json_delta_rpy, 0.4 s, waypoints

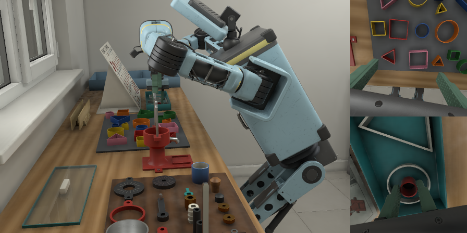R 476 -347 881, 0 0 -100, -98 -18 0, 31. L 421 99 1051, 0 0 -100, 0 -100 0, 110. Base. Camera 246 1470 1328, 8 -96 -28, -100 -7 -2

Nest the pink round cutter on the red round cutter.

{"right": {"position": {"x": -1.7, "y": -3.3, "z": 23.1}, "rotation": {"roll": 0.0, "pitch": 0.1, "yaw": 0.0}, "grip": 0.41}}
